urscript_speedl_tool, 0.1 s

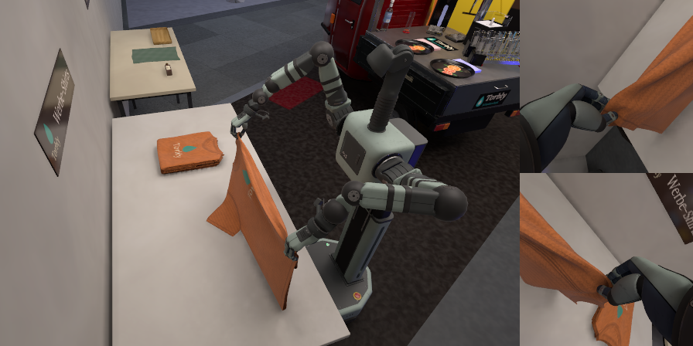R -51 829 1126, 2 100 -1, -95 1 -32, 0, tips 12 37 102, 14 49 105, 2 48 104, -10 43 102. L 147 827 537, 1 100 1, 95 -2 31, 0, tips 16 -36 103, 21 -49 105, 3 -48 105, -11 -44 103. Base. Camera 1196, 3 68 73, 100 -5 0

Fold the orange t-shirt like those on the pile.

speedl(in_tool([0.003, -0.030, -0.086, 0.00, 0.00, 0.00]), a=5) # right
rq_move(255) # right
set_thumb([0.000, 0.000, 0.000]) # right
set_index([0.000, 0.000, 0.000]) # right
set_middle([0.000, 0.000, 0.000]) # right
set_ring([0.000, 0.000, 0.000]) # right
speedl(in_tool([0.001, 0.031, -0.083, 0.00, 0.00, 0.00]), a=5) # left
rq_move(255) # left
set_thumb([0.000, 0.000, 0.000]) # left
set_index([0.000, 0.000, 0.000]) # left
set_middle([0.000, 0.000, 0.000]) # left
set_ring([0.000, 0.000, 0.000]) # left
set_base([0.000, 0.000, 0.00])
